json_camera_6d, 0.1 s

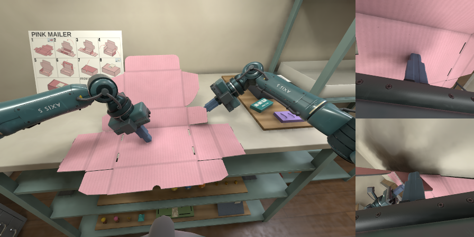R 97 -28 568, -75 57 34, 65 72 22, 0. L -101 65 499, 41 67 62, 91 -37 -20, 0. Base. Camera 1237, 0 -78 -62
{"right": {"position": [0.097, -0.028, 0.568], "rotation": [0.125, -0.384, 0.915, 0.655, 0.725, 0.215], "gripper": 0.000}, "left": {"position": [-0.101, 0.065, 0.499], "rotation": [-0.098, -0.642, 0.760, 0.907, -0.371, -0.197], "gripper": 0.000}, "base": [0.000, 0.000, 0.000]}

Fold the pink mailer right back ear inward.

{"right": {"position": [0.078, -0.034, 0.535], "rotation": [0.123, -0.381, 0.916, 0.654, 0.726, 0.214], "gripper": 0.000}, "left": {"position": [-0.099, 0.073, 0.506], "rotation": [-0.103, -0.637, 0.764, 0.907, -0.375, -0.190], "gripper": 0.000}, "base": [0.000, 0.000, 0.000]}
